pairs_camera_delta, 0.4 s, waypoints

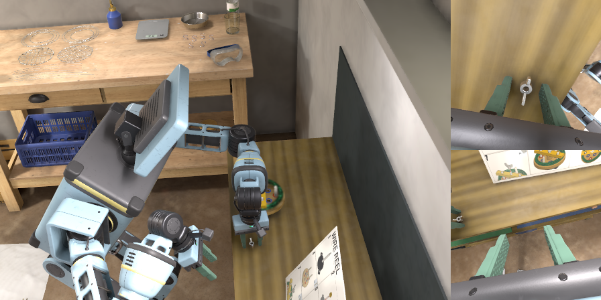R -39 325 1469, 56 64 53, 0 63 -78, 54. L 88 309 1763, 7 77 63, -99 15 -7, 42. Camera 1375, -6 -77 -63

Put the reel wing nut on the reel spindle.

R: position x=+0 y=+0 z=+0 | L: position x=+0 y=+0 z=+0 grip=-34
